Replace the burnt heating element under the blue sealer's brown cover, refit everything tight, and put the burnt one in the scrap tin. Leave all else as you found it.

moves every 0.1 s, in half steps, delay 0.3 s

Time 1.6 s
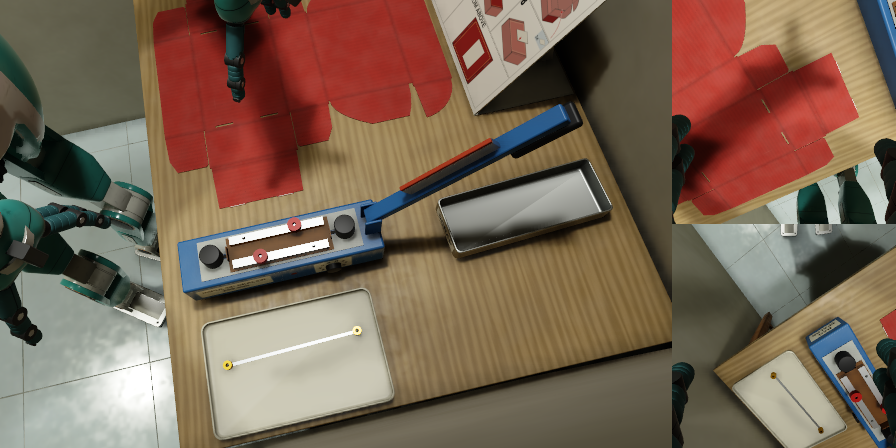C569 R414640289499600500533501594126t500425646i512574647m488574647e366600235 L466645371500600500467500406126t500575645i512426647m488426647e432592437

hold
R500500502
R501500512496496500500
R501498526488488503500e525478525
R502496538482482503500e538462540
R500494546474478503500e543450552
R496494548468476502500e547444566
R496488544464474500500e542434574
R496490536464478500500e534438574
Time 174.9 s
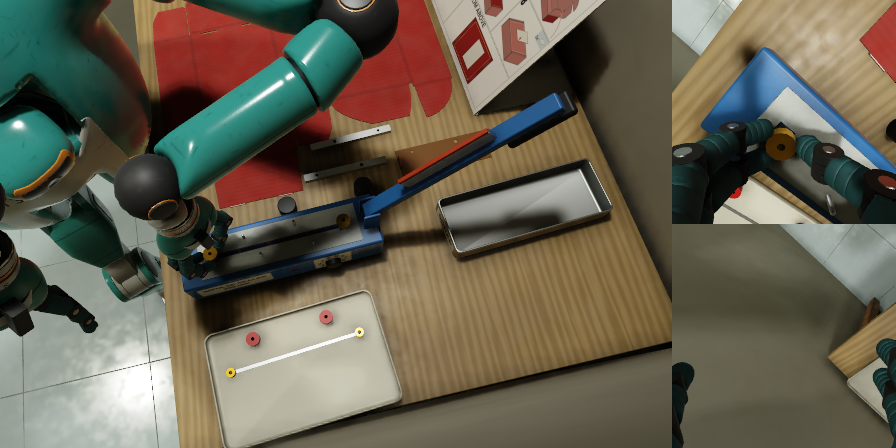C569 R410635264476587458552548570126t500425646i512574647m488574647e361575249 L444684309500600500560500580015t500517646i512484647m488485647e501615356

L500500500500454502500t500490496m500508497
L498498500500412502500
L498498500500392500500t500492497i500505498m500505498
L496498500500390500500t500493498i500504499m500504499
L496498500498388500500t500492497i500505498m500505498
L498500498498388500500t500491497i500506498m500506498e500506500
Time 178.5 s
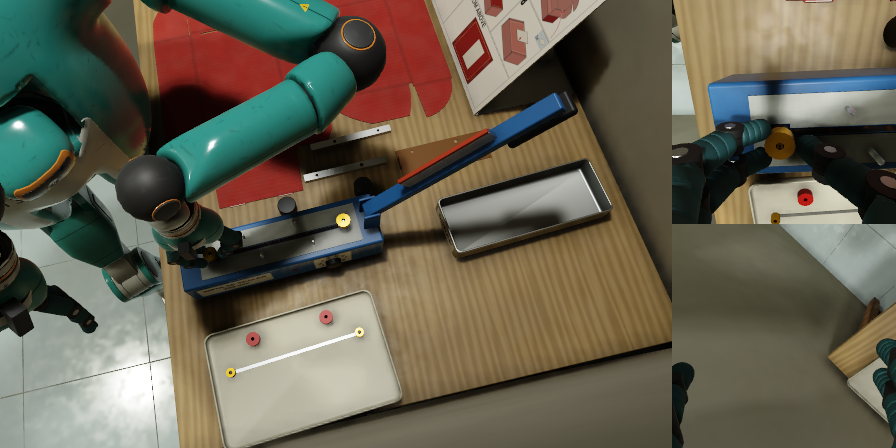C569 R410635264476587458552548570126t500425646i512574647m488574647e361575249 L444683308500600499600500504018t500518645i512482646m488483647e499635359

L498500498502612500500t500502500
L498500498500612498500
L498500498500612498500i500499500
L498500500500612500500t500501500e502478496
L498500500500610500500
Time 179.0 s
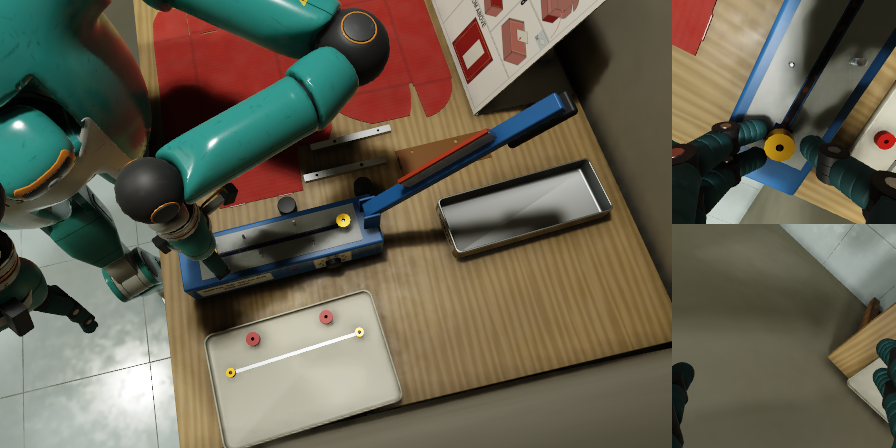C569 R410635264476587458552548570126t500425646i512574647m488574647e361575249 L444684308500600500545500411024t500521645i512480646m488480647e499630358

L498498500500612498500
L496500502500612498500
L498500500500610500500
L500500502500610500500
L498500502500612500500
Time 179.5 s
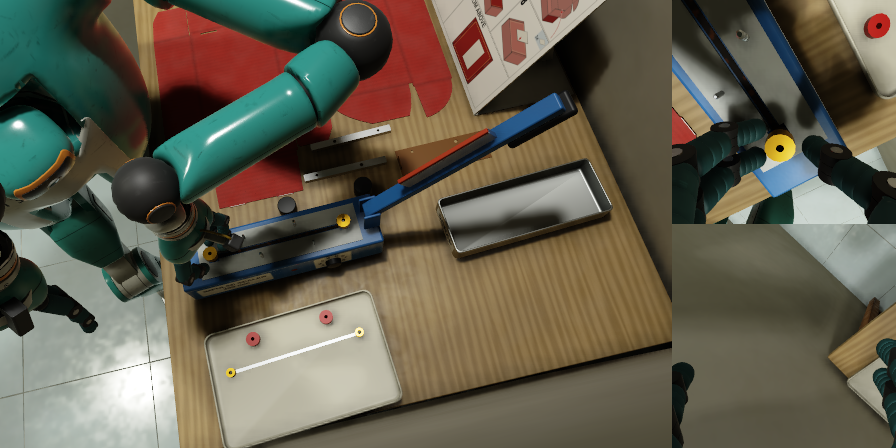C569 R410635264476587458552548570126t500425646i512574647m488574647e361575249 L443683308500600499446500416025t500522645i512479646m488480647e500625357

L498500502500612498500
L500500502500612498500
L500500504500612498500e502480498
L500500502500610500500
L502500502502612500500
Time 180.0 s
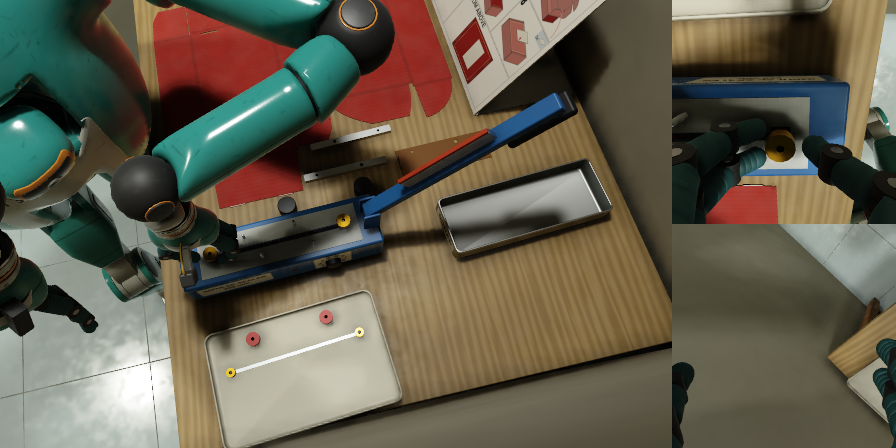C569 R410635264476587458552548570126t500425646i512574647m488574647e361575249 L443683308500600499400500493025t500522645i512479646m488480647e500623356

L502500502500612498500
L502500502500612498500
L502500500500610500500
L502500500500610500500
L502500500500612498500m500501500
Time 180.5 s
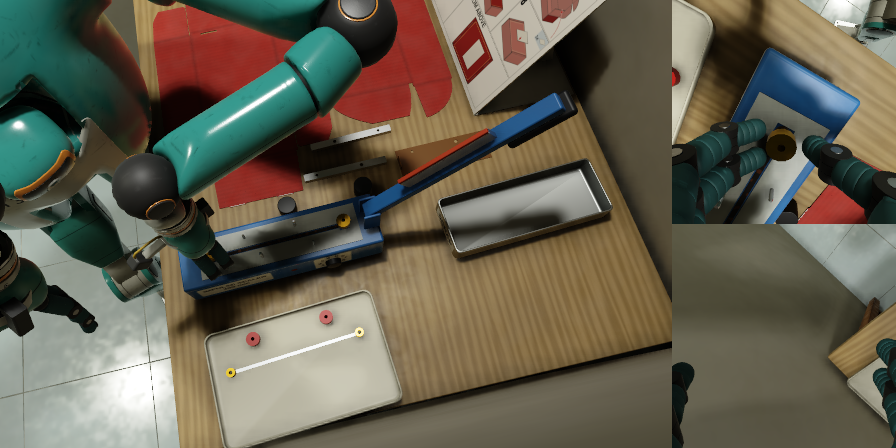C569 R410635264476587458552548570126t500425646i512574647m488574647e361575249 L443684309500600499453501588025t500522645i512479646m488480647e501619356

L502498500500612498500t500497499i500503499m500503499e500482498
L502498500502604498500t500497500i500503500m500504500
L502500500502566500500t500496500i500504500m500505500
L500502500500526500500t500496500i500504500m500504500
Lt500496500i500504500m500505500
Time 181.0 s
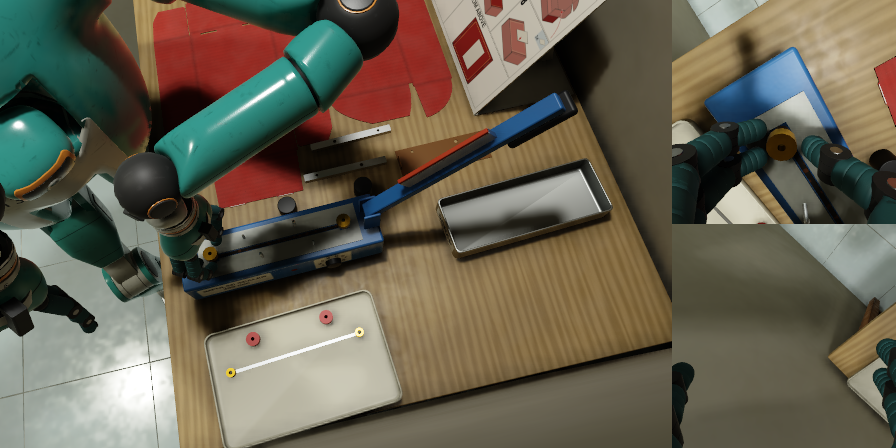C569 R410635264476587458552548570126t500425646i512574647m488574647e361575249 L444683309500600500550500587021t500520645i512481646m488482646e501615356

L500500500500502500500t500496500i500504500m500501500
Lt500501500i500499500
Lt500497498i500502499m500504498
L500500500500492500500t500493497i500505498m500507497
L500500500500452500500
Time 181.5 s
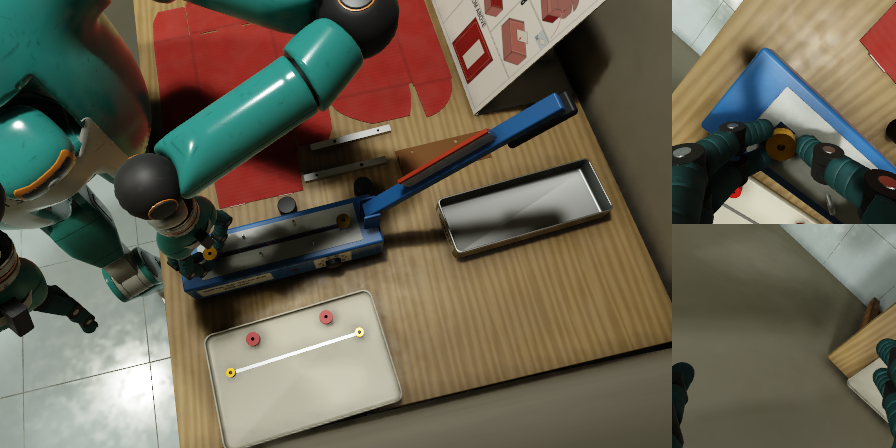C569 R410635264476587458552548570126t500425646i512574647m488574647e361575249 L444683309500600500560500580015t500517646i512484647m488484647e501615356

L498500500500412500500m500506498
L498500500500394502500
L498500500500390502500t500493498i500504499
L496498500500388500500t500494498m500504499
L496498498500388500500e498504498
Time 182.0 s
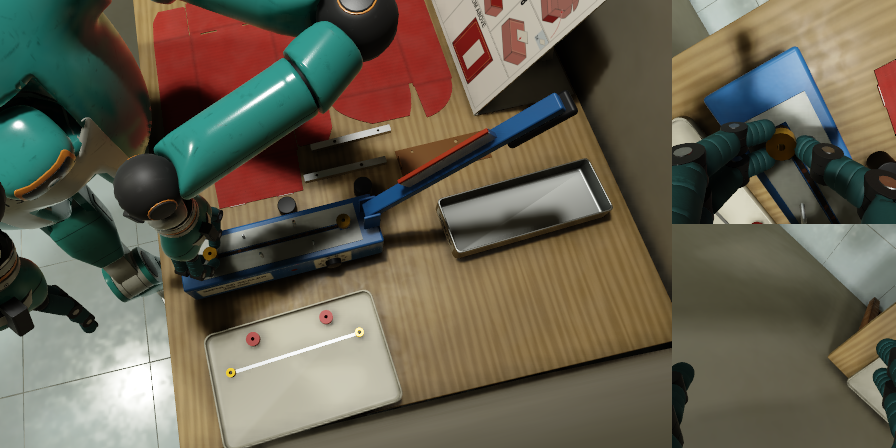C569 R410635264476587458552548570126t500425646i512574647m488574647e361575249 L443684309500600500521500598012t500516645i512486646m488487646e501616356

L498500498498388500500t500493497i500505498m500506498
L498500498498388500500t500492497i500505498m500507498
L498500498500388502500t500491497
L498500496500388502500
L500500496500388500500i500506498m500508497
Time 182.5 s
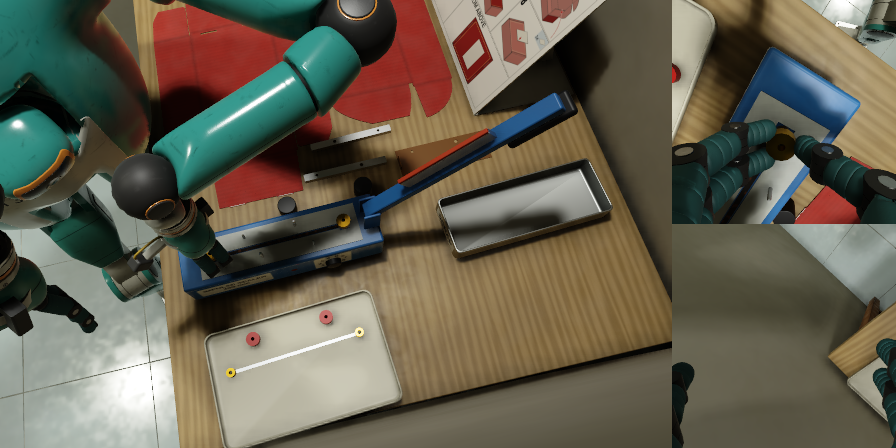C569 R410635264476587458552548570126t500425646i512574647m488574647e361575249 L443683309500600499420501560012t500515645i512486646m488486646e500620356

L500500496500390500500
L500500496498388502500e500508500
L502500498498388502500
L502500498500388500500
L502500498500388500500
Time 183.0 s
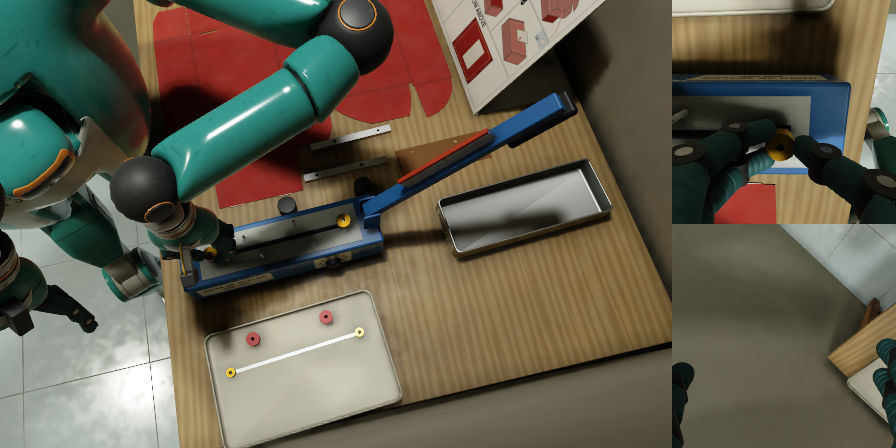C569 R410635264476587458552548570126t500425646i512574647m488574647e361575249 L443683308500600500408500461011t500514645i512486646m488486646e500623357

L502500498500390500500
L502500498500388502500
L504500498500388502500
L504500500500390500500
L502500500500388500500
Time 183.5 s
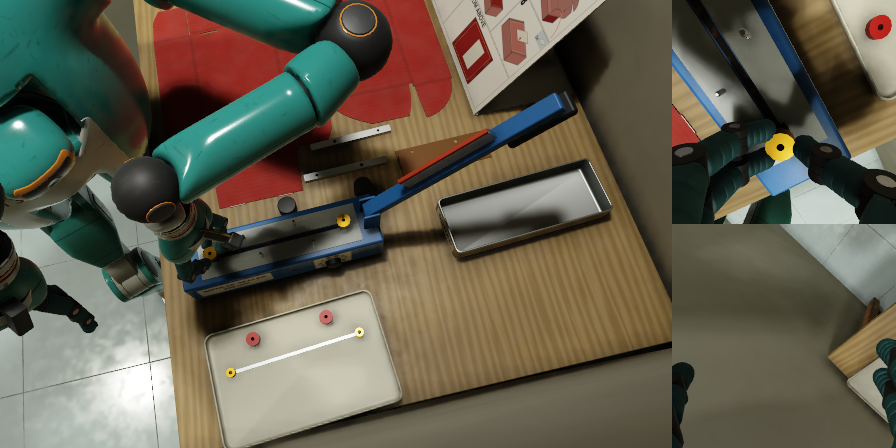C569 R410635264476587458552548570126t500425646i512574647m488574647e361575249 L443683308500600500477500403011t500514645i512486646m488486646e500626357

L502500500500388500500e498508504
L502500502500388500500
L502500502500390500500t500494497i500505498m500506498
L502500502500390502500t500493497i500506498m500507498
L502500502500388502500t500495498i500504499m500505499
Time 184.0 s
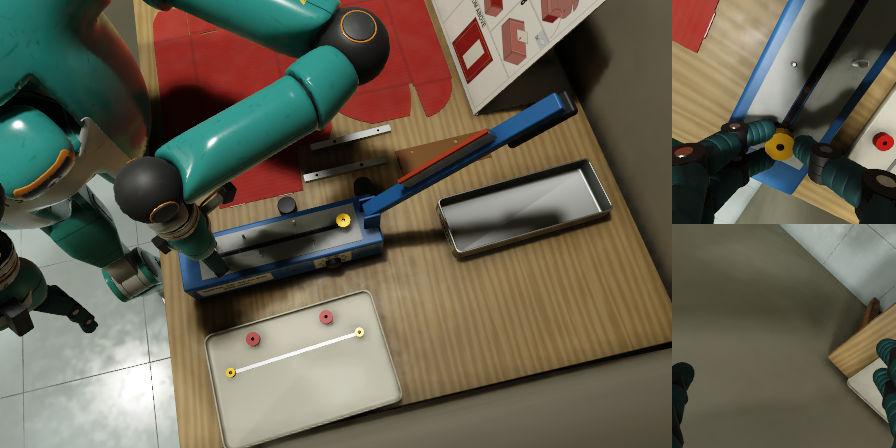C569 R410635264476587458552548570126t500425646i512574647m488574647e361575249 L444683308500600500579500439011t500514645i512486646m488486646e499631358

L500500502500388500500
L500500502500394500500t500496499i500503499m500504499
L500500502500432500500t500499499i500501499m500501499
L500500500500480500500t500501500i500499500m500499500
L500500498500540500500t500502500i500498500m500498500
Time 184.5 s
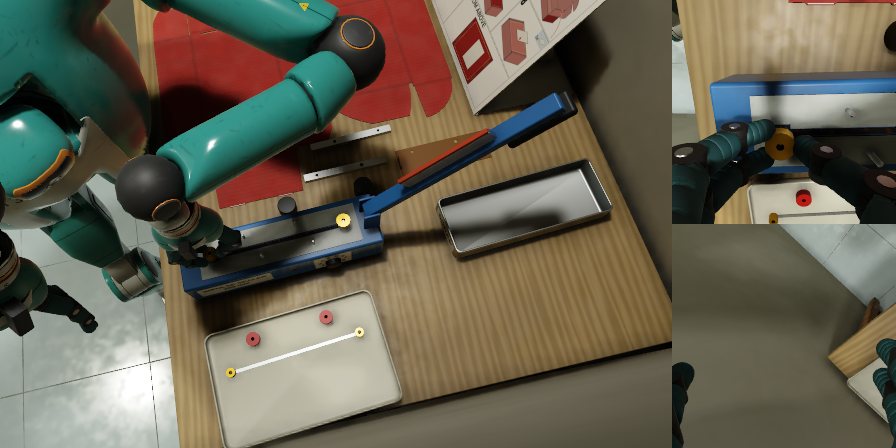C569 R410635264476587458552548570126t500425646i512574647m488574647e361575249 L444683309500600500597500526012t500515645i512486646m488486647e498635359

L500500498500588498500t500503500i500497500m500497500
L500500498500608498500t500504500i500496500m500496500
L500500498500612500500m500496500
L500500498500610500500e506476496
L500500498500610500500t500501500m500498500
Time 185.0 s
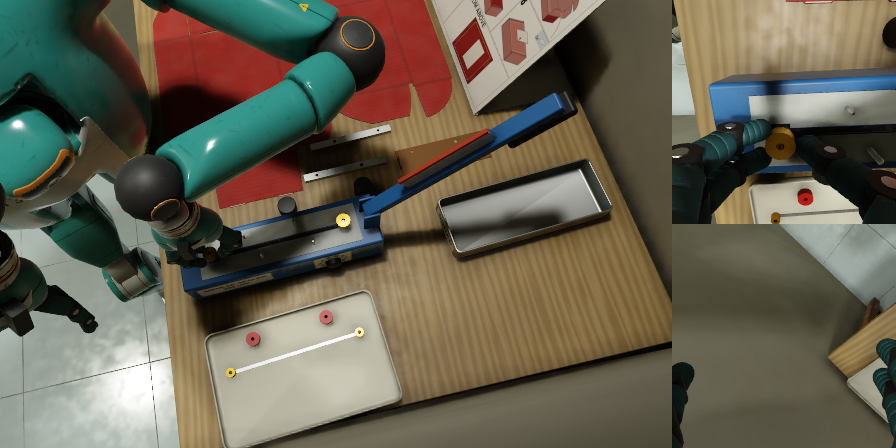C569 R410635264476587458552548570126t500425646i512574647m488574647e361575249 L444683308500600500600500504018t500518645i512482646m488483647e498635359

L498500498500612498500t500501500i500499500
L498500498500612498500
L498500500500610498500t500501500
L498500500500610500500
L498500500500612500500
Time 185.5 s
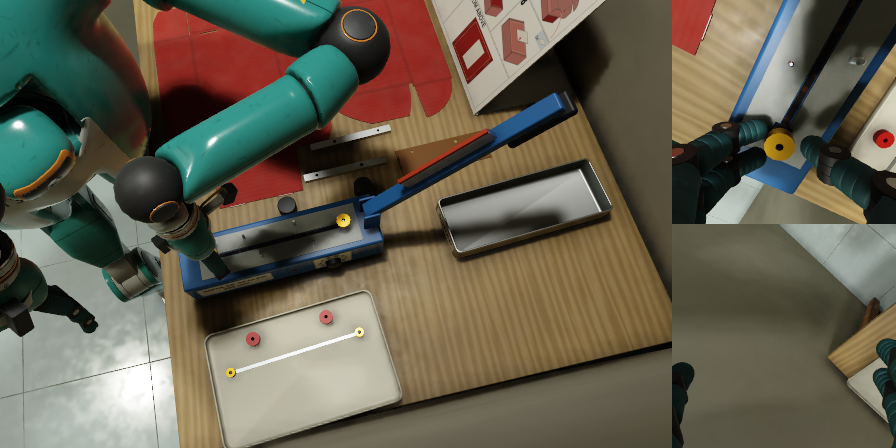C569 R410635264476587458552548570126t500425646i512574647m488574647e361575249 L444683308500600499554499416024t500521645i512480646m488480647e499630358

L498500500500612498500
L498500500500610498500
L498500500500610500500e502480496
L498500502502610500500
L498500502502612498500
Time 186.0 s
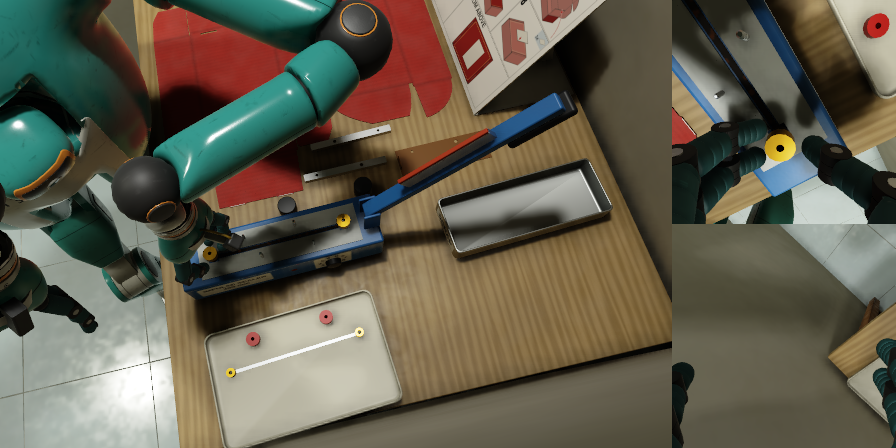C569 R410635264476587458552548570126t500425646i512574647m488574647e361575249 L443683308500600499455499411025t500521645i512480646m488480647e500626357

L498498502500612498500
L498500502500612500500
L500500502500612500500
L502500502500610500500
L502500504500612500500
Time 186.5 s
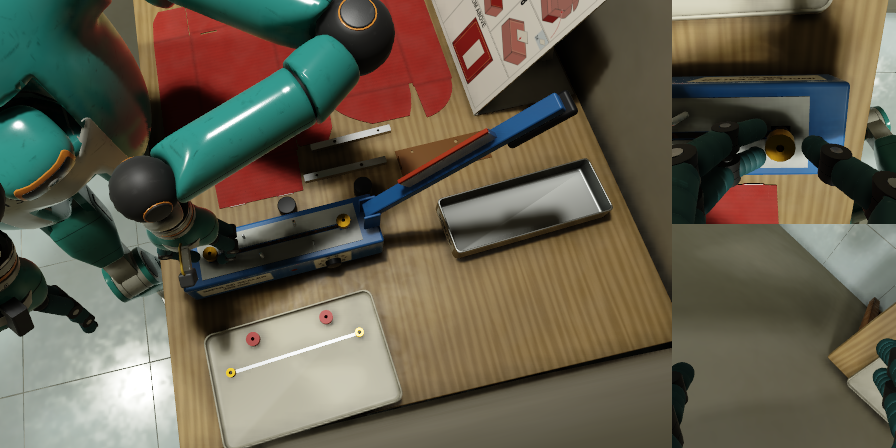C569 R410635264476587458552548570126t500425646i512574647m488574647e361575249 L442683308500600500400500504025t500522645i512480646m488480647e500622356

L502500502500612498500e502482502
L502500502500612498500
L502500500500610500500
L502502500502610500500
L502500500500612498500m500501500
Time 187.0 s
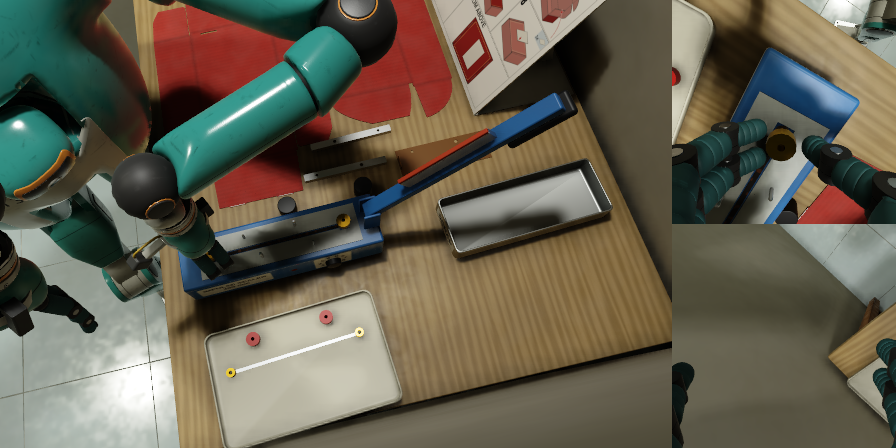C569 R410635264476587458552548570126t500425646i512574647m488574647e361575249 L443683309500600499444501583025t500522645i512480646m488480647e501619356

L502498500500612498500t500497499i500502499m500503499
L502498500500604500500t500498500i500503500m500504500
L502500500500568500500t500496501i500504501m500505500
L502502500500528500500t500497501m500505500
L500500500t500496500i500505500m500505500
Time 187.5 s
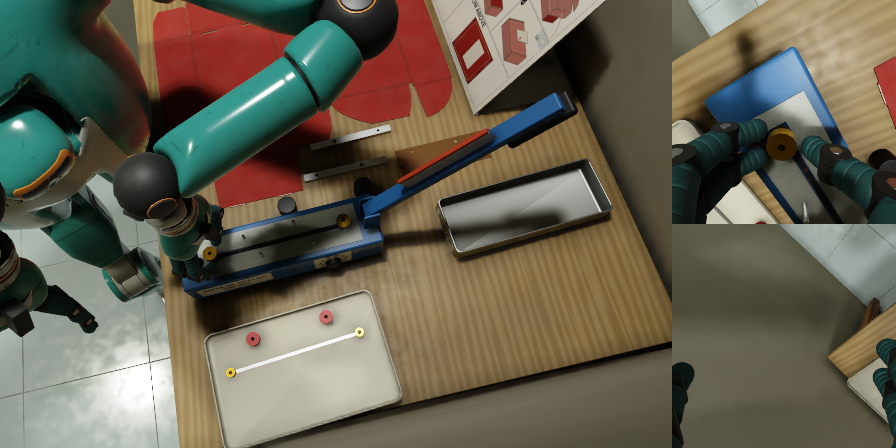C569 R410635264476587458552548570126t500425646i512574647m488574647e361575249 L443683309500600499550501587021t500520645i512481646m488482646e501616357

Lt500495500i500506500m500501500
Lt500499499i500502499m500501499
Lt500495498i500504498m500505498
L500500500500492500500t500492496i500506497m500507497
L498500500500456500500t500492497m500507498e500498496
L498500500500418500500
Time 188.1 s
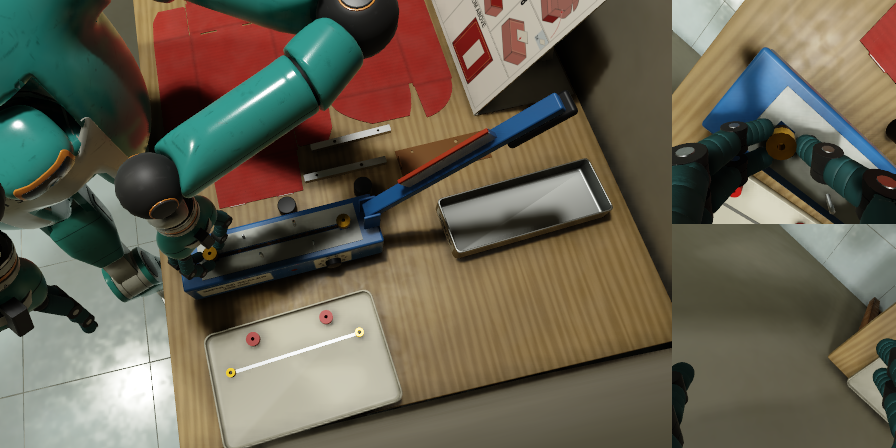C569 R410635264476587458552548570126t500425646i512574647m488574647e361575249 L444683309500600499560501580015t500517645i512484647m488485647e501616357

L498500500500398500500
L498498500500394502500
L496498500500394502500
L496500498500394500500t500491497i500506498m500506498
L498500498500394500500i500507497m500507497
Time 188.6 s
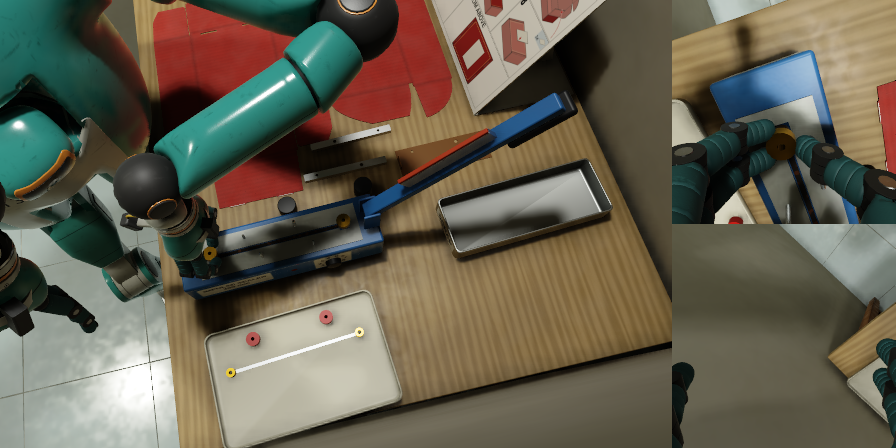C569 R410635264476587458552548570126t500425646i512574647m488574647e361575249 L443683309500600500493500600013t500516645i512486646m488487646e501617357

L498500498498394502500t500490496i500507498m500508497e500504500
L498500498498394502500
L498498498500394500500
L498500496500394500500
L500500496500394502500
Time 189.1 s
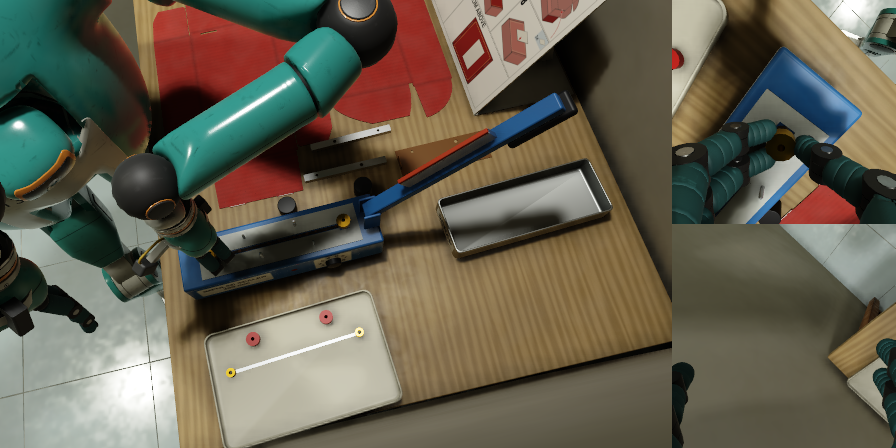C569 R410635264476587458552548570126t500425646i512574647m488574647e361575249 L443683309500600499413500549011t500515645i512486646m488487646e501620356

L500498496500394502500
L500500496500396500500
L502500496500394500500t500492497i500506497m500507497
L502500498498394500500t500491497i500507497m500508497
L502500498498394500500
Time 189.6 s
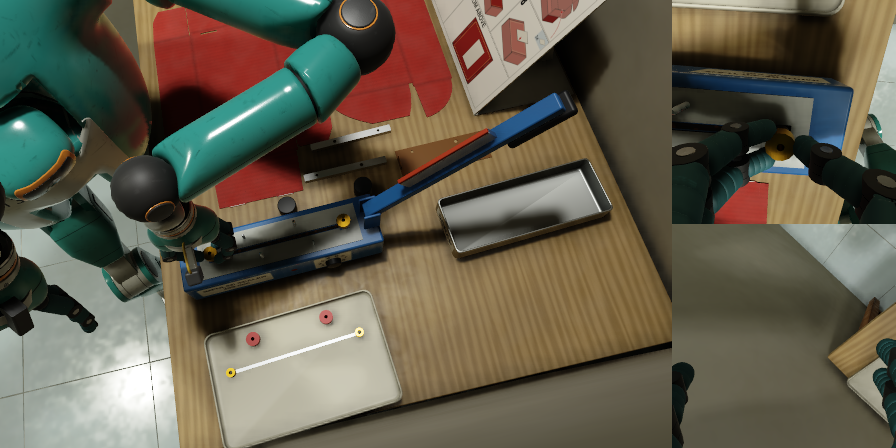C569 R410635264476587458552548570126t500425646i512574647m488574647e361575249 L443683308500600500411500455011t500514645i512486646m488486646e500623356

L502500498500394502500e498506504
L502500498500394502500
L504500500500394500500
L502500500500394500500
L502500500500394500500
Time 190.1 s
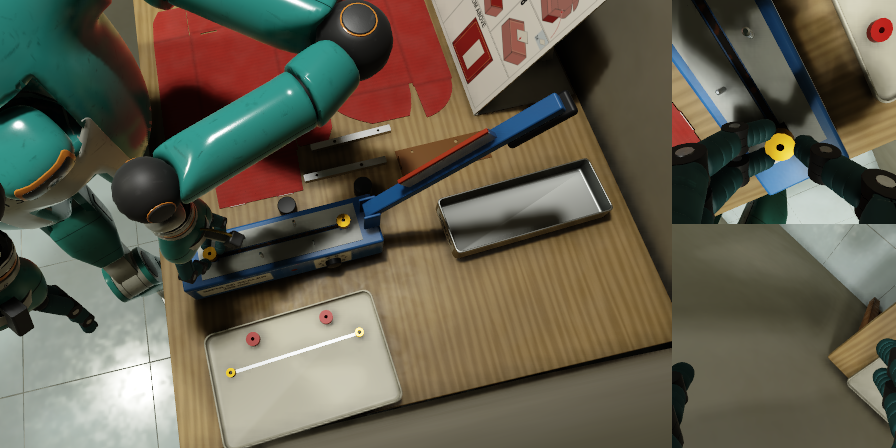C569 R410635264476587458552548570126t500425646i512574647m488574647e361575249 L443683308500600500479500402011t500514645i512486646m488486646e500626357

L502500502500396502500
L502500502500402502500
L502500502500438500500
hold
Lt500493497i500506498m500507497
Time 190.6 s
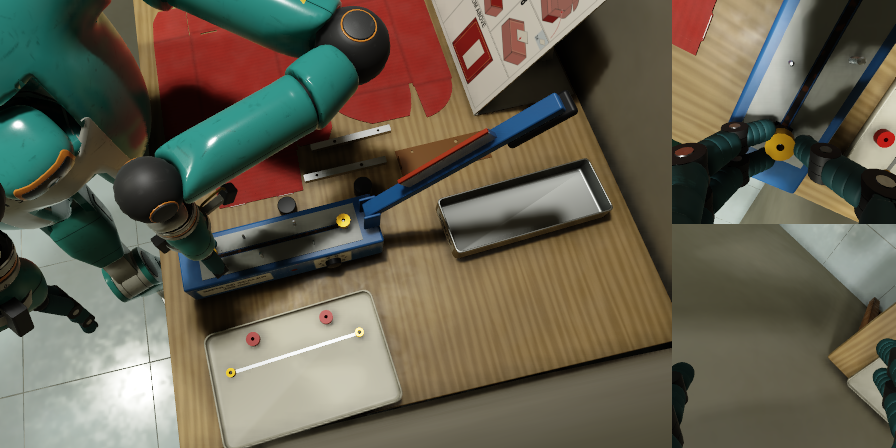C569 R410635264476587458552548570126t500425646i512574647m488574647e361575249 L444683308499600500569500428011t500514645i512486646m488486646e499630358

L500500500500500500500t500495498i500505499m500506498
hold
hold
L500496500i500505498
L500492500
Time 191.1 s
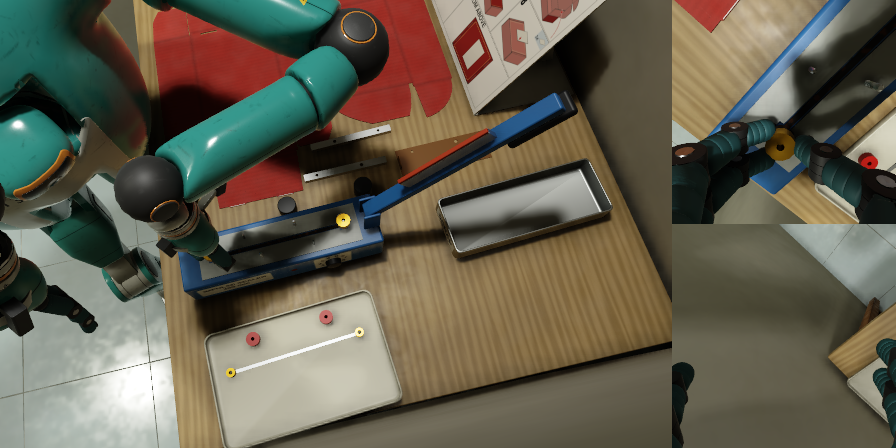C569 R410635264476587458552548570126t500425646i512574647m488574647e361575249 L444683308500600500581500442012t500515645i512486647m488486646e499631358

L500490500
L500492500
L500494500
hold
hold
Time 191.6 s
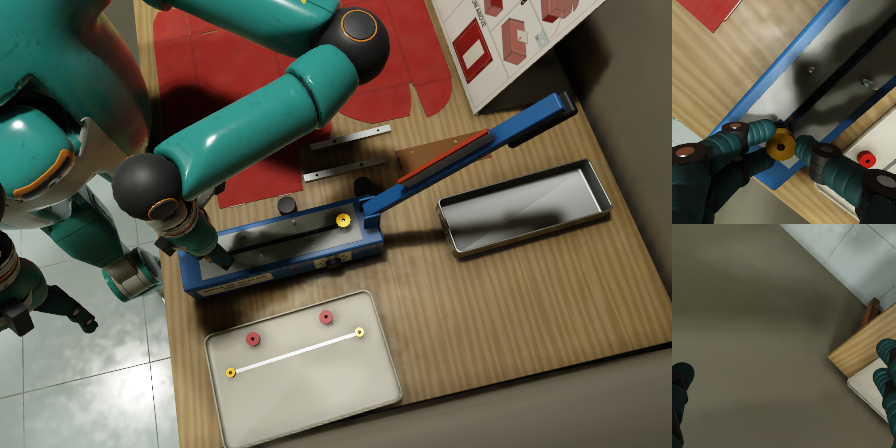C569 R410635264476587458552548570126t500425646i512574647m488574647e361575249 L444681308500600500581500442012t500515645i512486646m488487646e499630358

hold
L506490506
L517480511500498500500
L531482522500494500500
L544490534500490500500
L554496545500488500500
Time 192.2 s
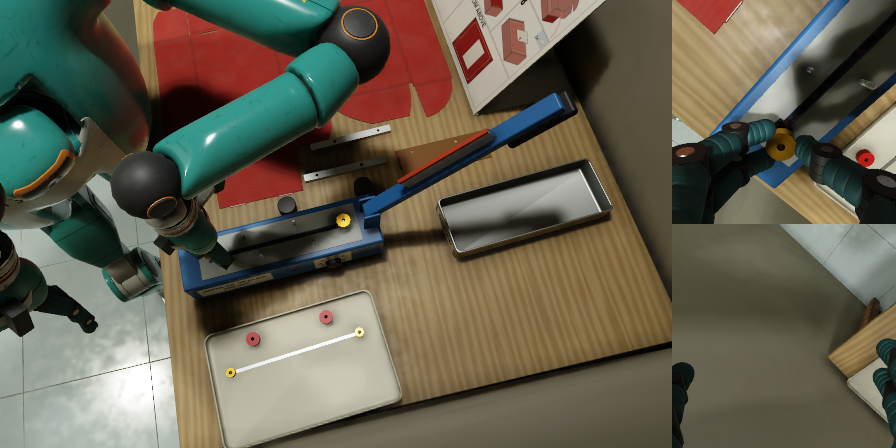C569 R410635264476587458552548570126t500425646i512574647m488574647e361575249 L445680309500600500581500442012t500515645i512486646m488487646e500628360

L563498551500486500500
L571500555500484500500e513460601
L577500558500482500500
L579500560500482500500
L577502560502482500500
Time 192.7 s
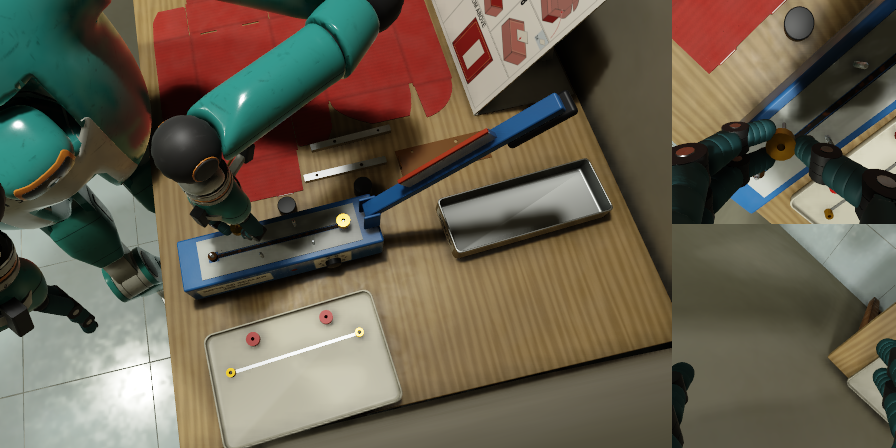C569 R410635264476587458552548570126t500425646i512574647m488574647e361575249 L459678319500600499587500451012t500515645i512486646m488487646e505621382

L577506558502482500500
L573518556500484500500
L554544541500484498500
L533566524500484498500
L514574509500486500500
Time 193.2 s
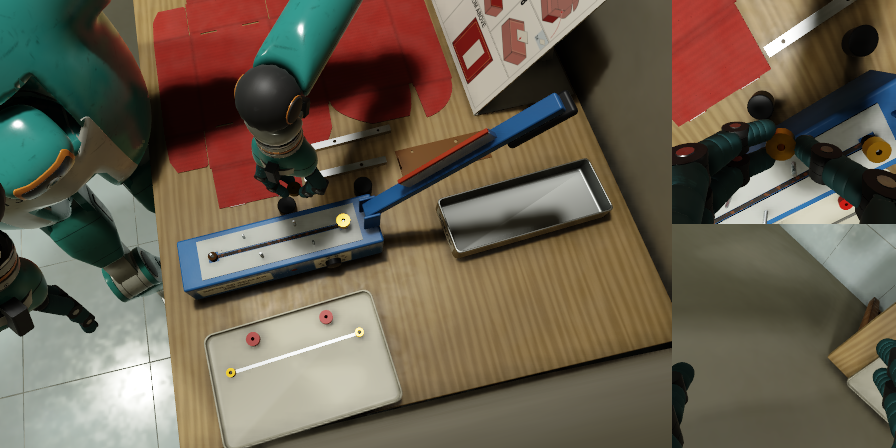C569 R410635264476587458552548570126t500425646i512574647m488574647e361575249 L480679335500600500594500466012t500515645i512486646m488487646e502608408

L504568502500488500500t500492497
L500556498500490500500i500506498m500507498
L500546500500490498500i500505498m500506498
L500536500t500494497i500504498m500505498
L500526500500496500500
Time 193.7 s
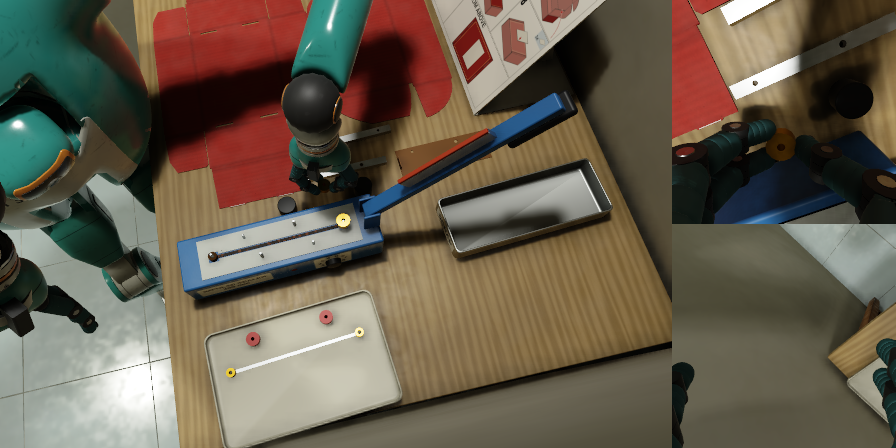C569 R410635264476587458552548570126t500425646i512574647m488574647e361575249 L486696340500600500598500479012t500515645i512486646m488487646e502615410

L500516500
L500510500t500495498i500503499m500504498
Lt500498500i500501500m500501500e502496498
Lt500501500i500499500m500499500
Lt500502500i500498500m500498500
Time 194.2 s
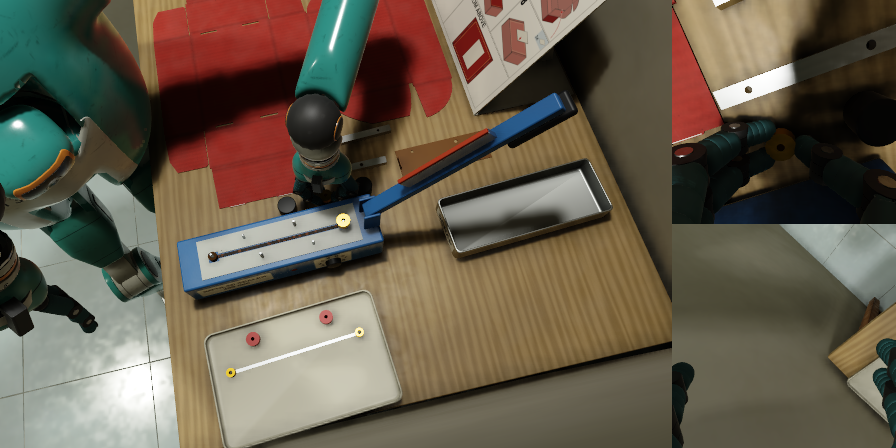C569 R410635264476587458552548570126t500425646i512574647m488574647e361575249 L486703340500600500599500483012t500515645i512486646m488486646e502619409

Lt500503500i500496500m500496500
Lt500504500i500495500m500495500
Lt500506500i500493500m500492500
Lt500507501i500493501m500492501
Lt500506501i500494501m500493501
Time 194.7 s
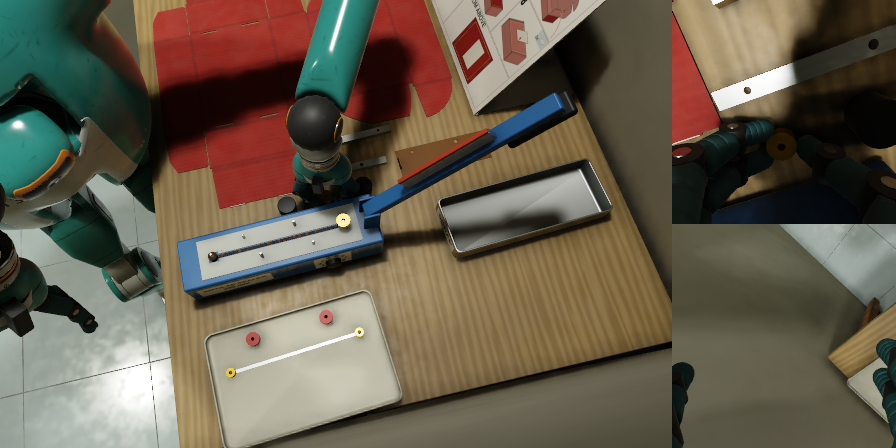C569 R410635264476587458552548570126t500425646i512574647m488574647e361575249 L486704340500600500599500483017t500518645i512484646m488484646e502619408

Li500495501
hold
Lt500498499i500501500m500501500
Lt500493498i500505499m500505499
Lt500488497i500508498m500508498
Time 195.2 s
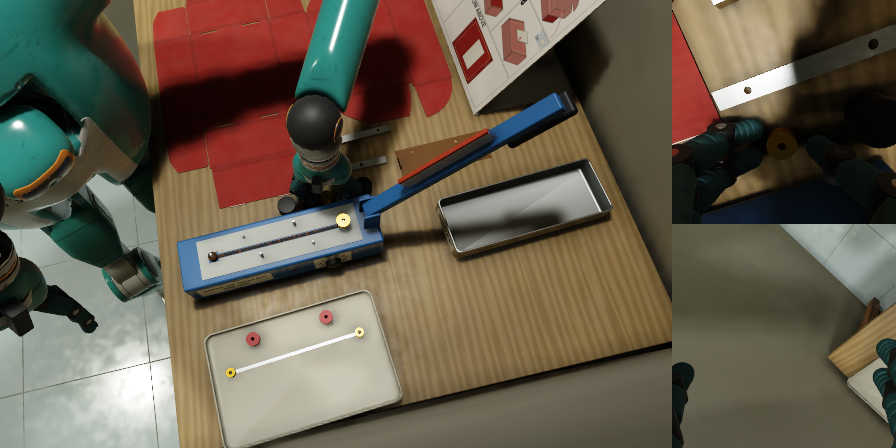C569 R410635264476587458552548570126t500425646i512574647m488574647e361575249 L486704340500600500599500483032t500525646i512477646m488476646e502619408

L500502500t500490497i500508498m500508498
L500498500t500504501i500497501m500498501
L500482500t500508503m500495502
L500464500t500508503
L500444500t500503501
L500432500
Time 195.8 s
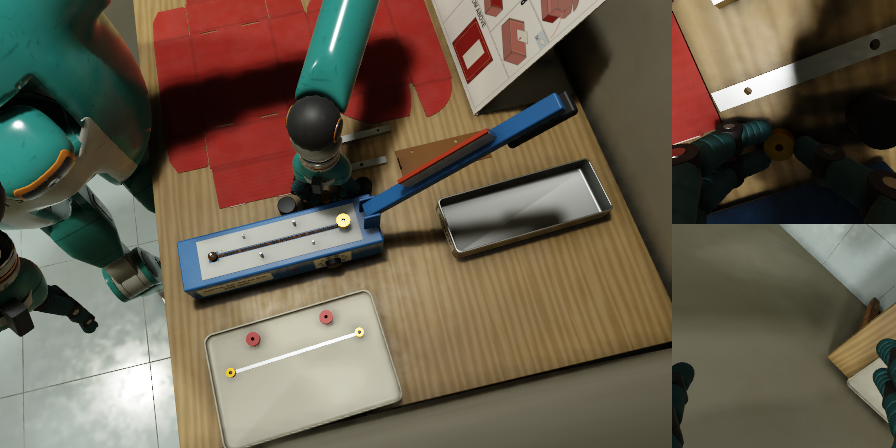C569 R410635264476587458552548570126t500425646i512574647m488574647e361575249 L486703340500600500599500483020t500518644i512481646m488482646e502618409

L500430500
L500438498500506500500
L503446490500540500500
L507454482500576500500
L512466469502594500500
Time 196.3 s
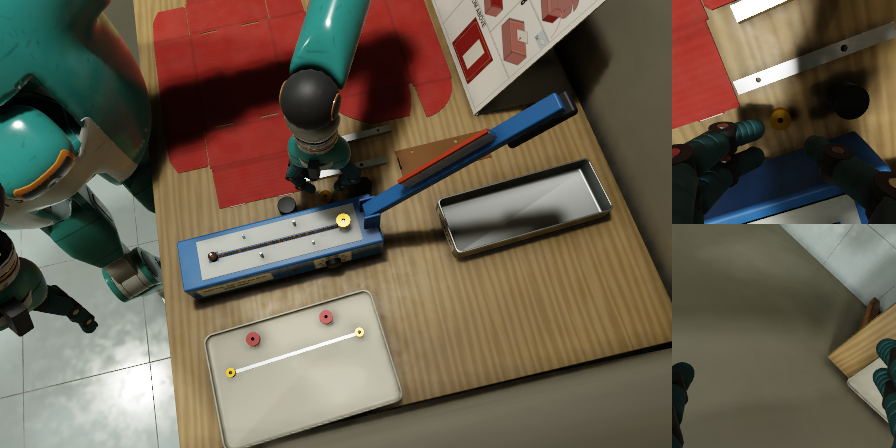C569 R410635264476587458552548570126t500425646i512574647m488574647e361575249 L486689340500600500599500483028t500523646i512478646m488478647e502610411

L516478459502598500500
L518488455500598500500e512518461
L520494455500596500500e510516459
L518500455500592500500
L518500457500586498500
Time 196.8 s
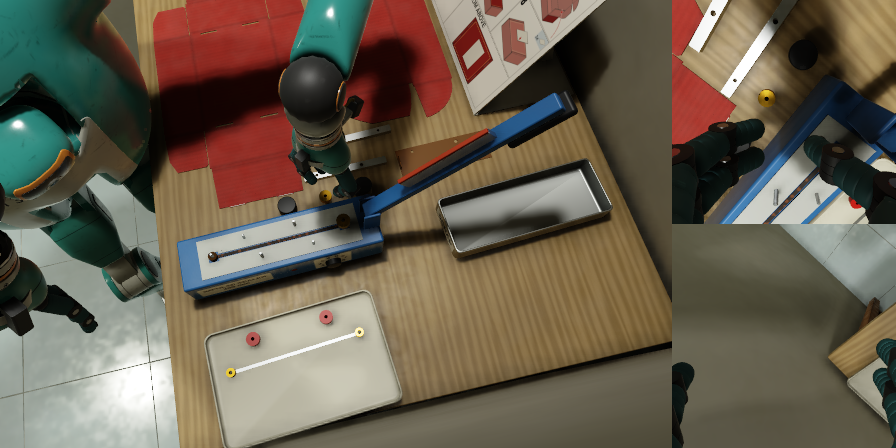C569 R410635264476587458552548570126t500425646i512574647m488574647e361575249 L489678332500600500561500421028t500523646i512478646m488478647e503610404

L512506467500572498500
L509504476500552498500
L505502488500528500500
hold
hold
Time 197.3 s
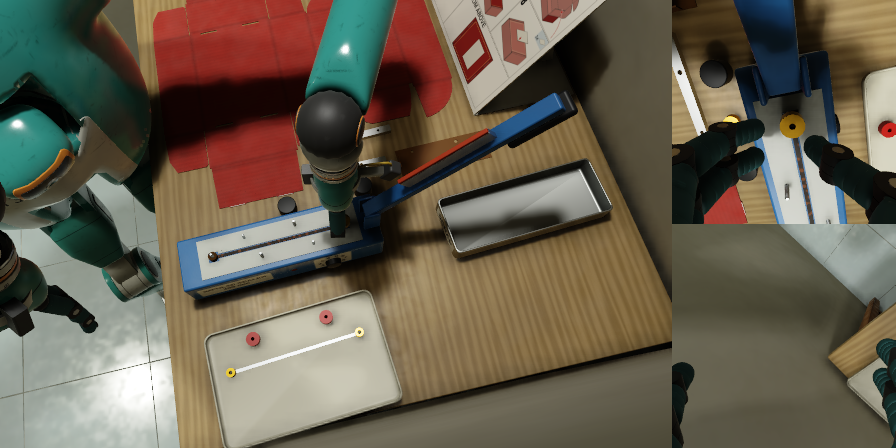C569 R410635264476587458552548570126t500425646i512574647m488574647e361575249 L493678322500600500489500401028t500523646i512478646m488478647e505615395

L500514500t500498500i500502500m500502500
L502526500t500494498i500503499m500504499
L502530502t500498500i500502500m500502500
L500524500t500493498i500505499m500506498
L500514500498500498500t500501501i500500501m500499500
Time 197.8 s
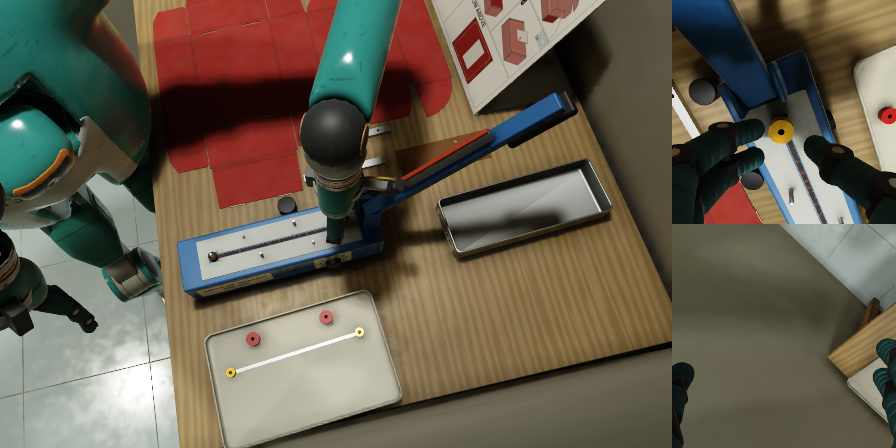C569 R410635264476587458552548570126t500425646i512574647m488574647e361575249 L494680321500600500482500402026t500522646i512479646m488479647e505616395

Lt500502501
hold
Lt500496500i500504500m500503500
L500500500t500495500i500505500m500504501
Lt500495500i500505500
